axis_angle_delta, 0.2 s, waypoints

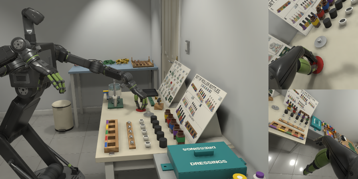R 364 -426 312, -1 0 -100, 100 0 -1, 96, tips 15 -12 123, 21 106 124, 4 106 125, -13 107 122, -28 104 102. L 669 154 21, -1 0 -100, -97 26 1, 5, tips 16 -37 124, 24 -55 125, 6 -58 126, -10 -40 64, -21 -39 58. Base. Camera 924 -1377 597, -18 94 -28, 98 18 -3

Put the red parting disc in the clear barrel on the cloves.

right position: 0.0 0.0 0.0; rotation: -0.86 0.50 -0.03 0.1; thumb: 0.0 0.0 0.0
left position: 0.1 0.0 3.0; rotation: -0.49 -0.85 0.18 0.1; gripper: 0.0; thumb: 0.1 -1.0 -0.3; index: -0.1 0.3 -0.1; middle: 0.0 0.6 -0.2; ring: 0.0 0.0 -0.3; little: 0.1 -0.1 -0.3
base: 0.0 0.0 0.0
